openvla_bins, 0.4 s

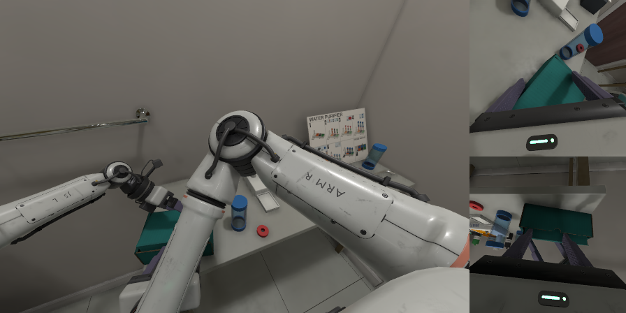R -147 256 429, -12 5 99, -99 8 -12, 80. L -158 204 547, 59 60 54, 72 -10 -69, 126. Base. Camera 562, 0 -82 -58

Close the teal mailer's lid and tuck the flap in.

130 126 117 128 128 128 159 127 135 133 124 111 154 251 128 128 128
